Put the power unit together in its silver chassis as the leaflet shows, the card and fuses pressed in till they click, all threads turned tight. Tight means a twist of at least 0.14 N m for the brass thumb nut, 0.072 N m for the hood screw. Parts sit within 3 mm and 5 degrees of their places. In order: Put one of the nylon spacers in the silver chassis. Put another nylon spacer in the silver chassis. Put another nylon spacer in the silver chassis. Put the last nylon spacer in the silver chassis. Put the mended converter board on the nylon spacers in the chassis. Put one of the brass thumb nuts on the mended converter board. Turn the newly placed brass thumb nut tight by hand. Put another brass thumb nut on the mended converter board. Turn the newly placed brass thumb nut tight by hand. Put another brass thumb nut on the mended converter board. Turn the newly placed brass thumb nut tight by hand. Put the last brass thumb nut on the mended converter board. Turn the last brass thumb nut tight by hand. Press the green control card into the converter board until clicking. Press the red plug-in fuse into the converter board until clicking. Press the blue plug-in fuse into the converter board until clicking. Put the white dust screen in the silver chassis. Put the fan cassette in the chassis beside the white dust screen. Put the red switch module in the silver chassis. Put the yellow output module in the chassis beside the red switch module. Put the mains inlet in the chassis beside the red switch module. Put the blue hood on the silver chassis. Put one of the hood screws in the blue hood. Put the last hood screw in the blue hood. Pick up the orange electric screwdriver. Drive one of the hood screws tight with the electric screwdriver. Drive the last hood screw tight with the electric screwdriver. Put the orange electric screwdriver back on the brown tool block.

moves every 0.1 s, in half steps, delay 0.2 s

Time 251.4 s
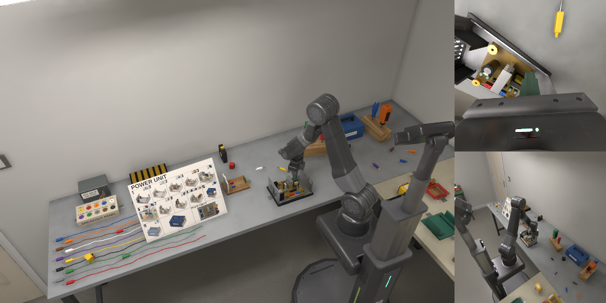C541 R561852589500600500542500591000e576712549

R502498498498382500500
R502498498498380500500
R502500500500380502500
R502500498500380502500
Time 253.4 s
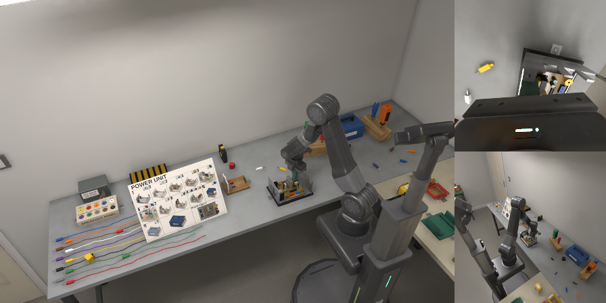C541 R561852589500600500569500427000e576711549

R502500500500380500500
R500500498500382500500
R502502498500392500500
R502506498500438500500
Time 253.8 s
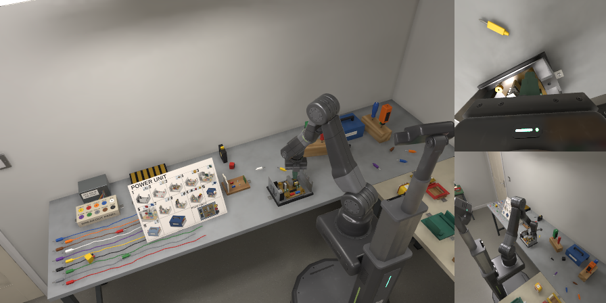C541 R561852589500600500600500506000e577711549

R502506500500498502500
R500506498502558502500
R500506498500598500500
R500506500500618500500
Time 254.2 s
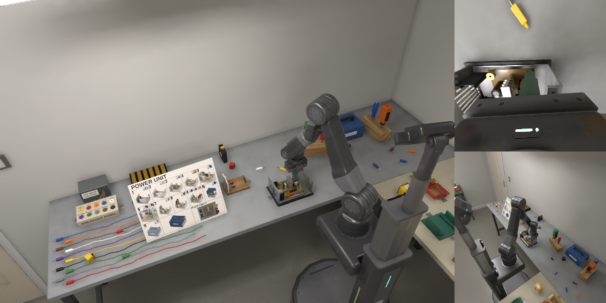C541 R561853589499600500594501534000e576712549

R500506500500622500500
R500506500500622500500
R500506500500622500500
R500506500500622500500
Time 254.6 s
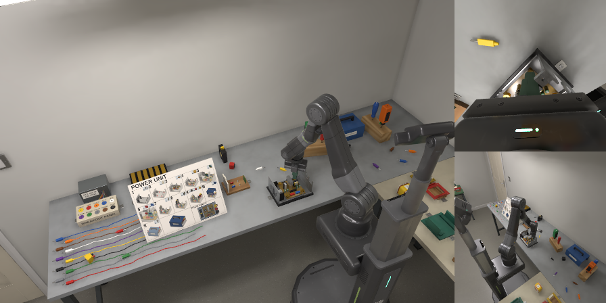C541 R561853589500600500589500454000e576712549

R500506500500622500500
R500506500500622500500
R500506500502622500500
R502506500502622500500
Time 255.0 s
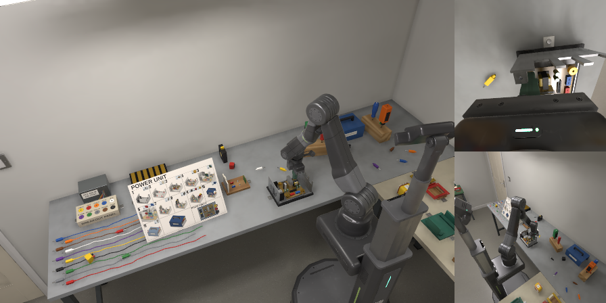C541 R561853589500600500521500402000e576712549

R502506500500622500500
R502506500500622500500
R502506500500622500500
R502506500500620500500
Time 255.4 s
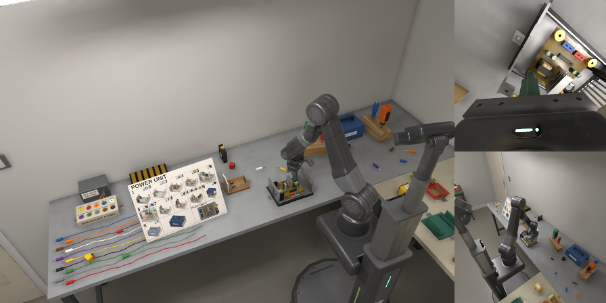C541 R561853589500600500438500421000e576712549

R502506500500622500500
R502506500500622500500
R502506500500622500500
R502506498500622500500
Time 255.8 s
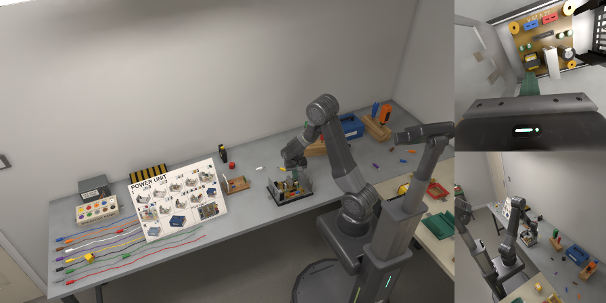C541 R561853589500600500400500497000e576712549

R502506498500622500500
R502506498500622500500
R502506498500622500500
R502506498500622500500
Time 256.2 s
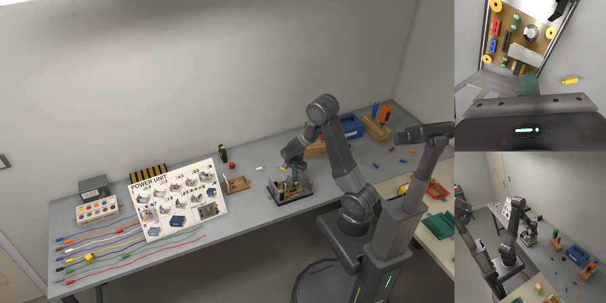C541 R561853589500600500433500575000e576712549

R502506498500622500500
R502506498500622500500
R500506498500612500500
R500506498500572500500
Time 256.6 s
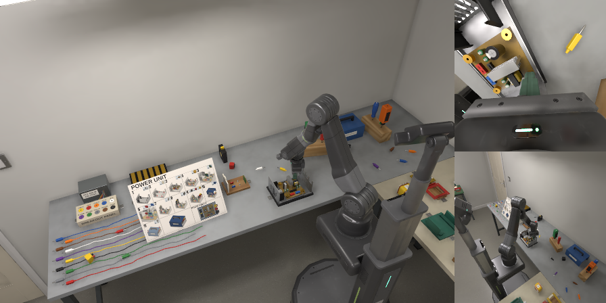C541 R561853589500600500515500599000e576712549

R500506498500530500500
hold
hold
R502500498500492500500
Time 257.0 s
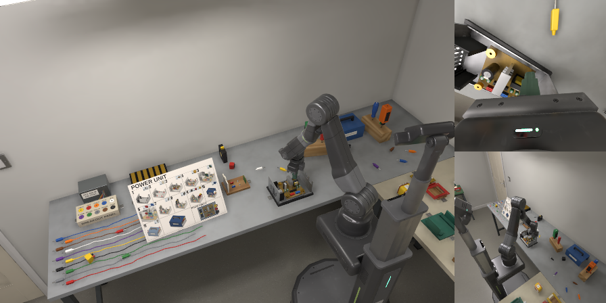C541 R561853589500600500554500584000e576712549

R502494498500476500500
R500494500500438500500
R500496500498402502500
R502500498498386500500
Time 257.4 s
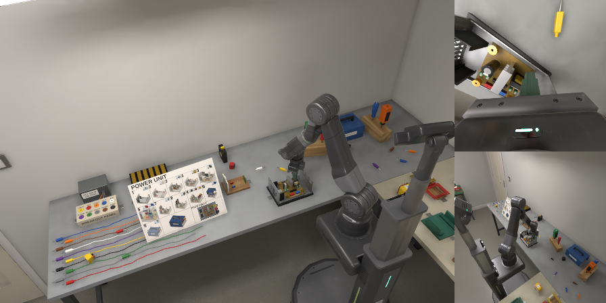C541 R561852589500600500547500588000e576712549

R502500498500382500500
R502498498500380500500
R502498498500380500500
R502498500500382500500
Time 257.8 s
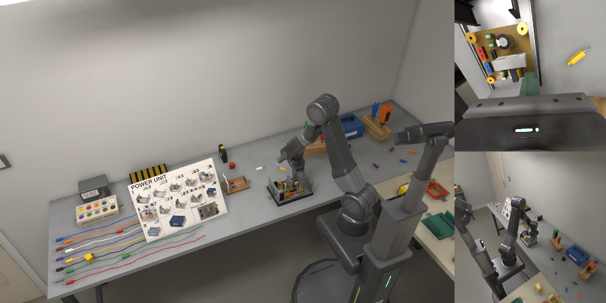C541 R561852589500600500461501592000e576712549

R500500500500382500500
R500500500500382500500
R502500498500380500500
R502498498500380500500
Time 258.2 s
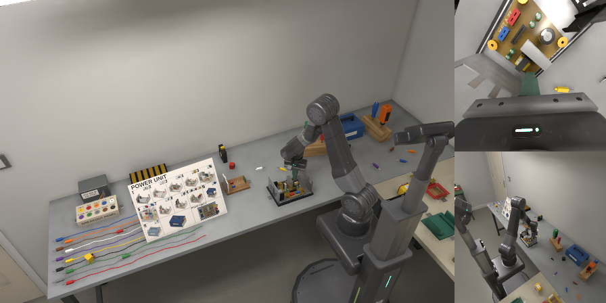C541 R561852589501600500405501530000e576711549

R502498498500382500500
R502498498500382500500
R502500500500380500500
R500500500500380500500
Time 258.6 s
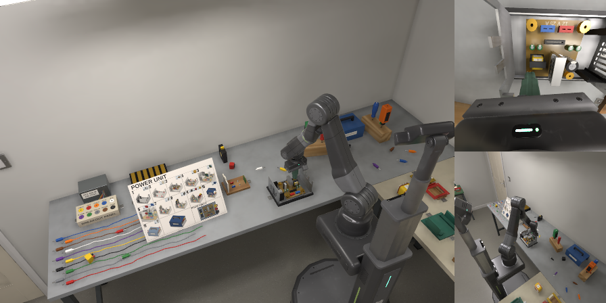C541 R561852589501600500416501446000e576711548

R500500498500382500500
R502498498500382500500
R502498498500380500500
R502498500500380500500
